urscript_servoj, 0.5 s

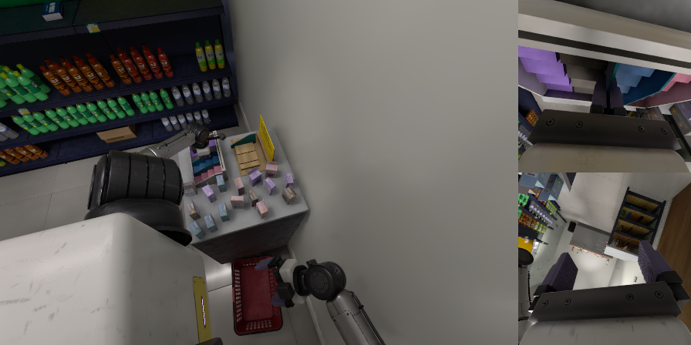R joints 58 12 -101 105 102 -68 64, 210 72 241, -71 19 -68, 18 -88 -44, 94. L joints -38 33 40 79 50 -72 -41, 80 675 71, -1 0 -100, 1 -100 0, 2. Torso joints 622. Base. Head 74 60. Camera 178 64 894, 13 48 -87, 96 -27 0
servoj([1.0098, 0.2075, -1.7588, 1.8246, 1.7777, -1.1928, 1.1128]) # right
rq_move(0) # right
servoj([-0.6660, 0.5813, 0.6930, 1.3769, 0.8699, -1.2517, -0.7151]) # left
rq_move(250) # left
set_torso([0.622])
set_base([0.000, 0.000, 0.0000])
set_head([1.2995, 1.0520])

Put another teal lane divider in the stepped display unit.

servoj([1.0103, 0.2084, -1.7586, 1.8251, 1.7780, -1.1932, 1.1125]) # right
servoj([-0.6408, 0.5765, 0.6755, 1.3306, 0.8694, -1.2202, -0.7397]) # left
rq_move(247) # left
set_base([0.000, 0.000, 0.0001])
